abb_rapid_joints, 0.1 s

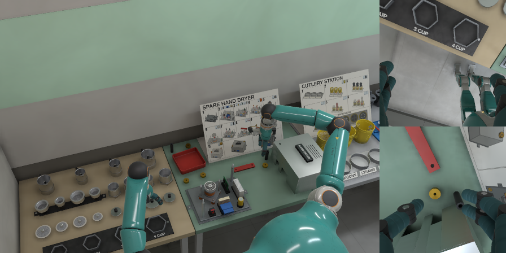R joints 139 89 -112 96 112 -83 73, 510 -363 968, 0 1 -100, 73 -68 -1, 51, tips 0 -35 145, 12 34 147, -12 34 147. L joints 125 86 -70 94 -70 110 -50, 484 328 1085, 0 0 -100, 0 -100 0, 126, tips 0 75 145, 12 -74 147, -12 -74 147. Torso joints 395. Base. Camera -331 736 2346, 58 -45 -68, -62 -78 -1
T_ROB_R: MoveAbsJ [139.0,88.5,-111.7,96.1,111.9,-83.3,73.0], vmax, fine, tool0;
T_ROB_R: g_MoveTo 51.4;
T_ROB_R: Set_thumb [0.0,-34.7,145.3];
T_ROB_R: Set_index [11.5,33.5,146.6];
T_ROB_R: Set_middle [-11.5,34.1,146.6];
T_ROB_L: MoveAbsJ [124.5,86.3,-70.1,94.2,-69.7,109.6,-49.7], vmax, fine, tool0;
T_ROB_L: g_MoveTo 126.1;
T_ROB_L: Set_thumb [0.0,75.1,145.4];
T_ROB_L: Set_index [11.5,-74.0,146.6];
T_ROB_L: Set_middle [-11.5,-74.0,146.6];
Set_torso [395.1];
Set_base [0.0,0.0,0.0];

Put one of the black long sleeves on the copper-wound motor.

T_ROB_R: MoveAbsJ [136.4,90.9,-112.6,93.5,110.7,-81.9,65.7], vmax, fine, tool0;
T_ROB_R: g_MoveTo 51.6;
T_ROB_R: Set_thumb [0.0,-34.9,145.3];
T_ROB_R: Set_index [11.5,34.3,146.6];
T_ROB_R: Set_middle [-11.5,34.4,146.6];
T_ROB_L: MoveAbsJ [124.4,86.3,-70.2,94.1,-69.8,109.5,-49.8], vmax, fine, tool0;
